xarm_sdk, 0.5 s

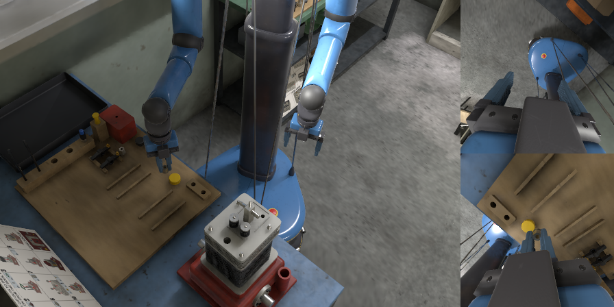R 419 -157 871, 9 6 -99, 60 -80 1, 16. L 160 216 844, 0 0 -100, 0 -100 0, 94. Base. Camera 1185 330 2040, -59 -21 -78, -36 93 2
right.set_servo_cartesian([418.9, -156.7, 870.8, 179.7, -6.0, 37.2])
right.set_gripper_position(147)
left.set_servo_cartesian([160.0, 216.4, 844.4, 179.9, -0.2, -0.1])
left.set_gripper_position(850)
base.move(0.0, 0.0, 0.0)

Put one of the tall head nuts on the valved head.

right.set_servo_cartesian([486.4, -141.8, 918.8, 179.8, -6.0, 34.8])
right.set_gripper_position(94)
left.set_servo_cartesian([160.4, 216.4, 844.3, 179.9, -0.2, -0.1])
base.move(0.1, 0.1, 0.0)
